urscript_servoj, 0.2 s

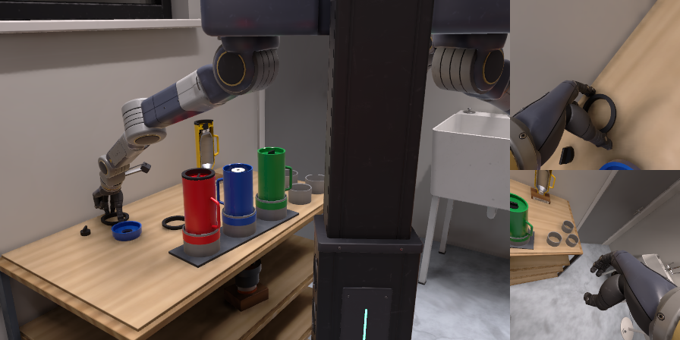R joints 53 67 -64 115 57 -91 30, 475 -183 361, 0 0 -100, 96 28 0, 43, tips 15 17 124, 24 76 125, 6 76 125, -10 40 66, -22 39 59. L joints 62 62 -109 17 110 -22 -15, 487 669 24, -1 -1 -100, -80 -60 2, 96, tips 15 12 123, 24 -105 124, 6 -106 125, -10 -40 66, -21 -39 60. Torso joints 670. Base. Camera -827 140 615, 95 6 -31, 6 -100 -1
servoj([0.9320, 1.1696, -1.1089, 1.9988, 0.9871, -1.5864, 0.5159]) # right
rq_move(140) # right
set_thumb([0.015, 0.017, 0.124]) # right
set_index([0.024, 0.076, 0.125]) # right
set_middle([0.006, 0.076, 0.125]) # right
set_ring([-0.010, 0.040, 0.066]) # right
set_little([-0.022, 0.039, 0.059]) # right
servoj([1.0821, 1.0847, -1.8951, 0.2921, 1.9146, -0.3904, -0.2625]) # left
rq_move(0) # left
set_thumb([0.015, 0.012, 0.123]) # left
set_index([0.024, -0.105, 0.124]) # left
set_middle([0.006, -0.106, 0.125]) # left
set_ring([-0.010, -0.040, 0.066]) # left
set_little([-0.021, -0.039, 0.060]) # left
set_torso([0.670])
set_base([0.000, 0.000, 0.0000])

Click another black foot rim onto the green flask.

rq_move(139) # right
set_thumb([0.015, 0.018, 0.124]) # right
set_middle([0.006, 0.075, 0.125]) # right
set_ring([-0.010, 0.040, 0.065]) # right
set_little([-0.021, 0.039, 0.060]) # right
servoj([1.0817, 1.0854, -1.8959, 0.2923, 1.9142, -0.3906, -0.2610]) # left
rq_move(21) # left
set_thumb([0.015, 0.003, 0.124]) # left
set_index([0.024, -0.099, 0.126]) # left
set_middle([0.006, -0.100, 0.125]) # left
set_ring([-0.010, -0.040, 0.065]) # left
set_base([0.000, 0.000, 0.0003])
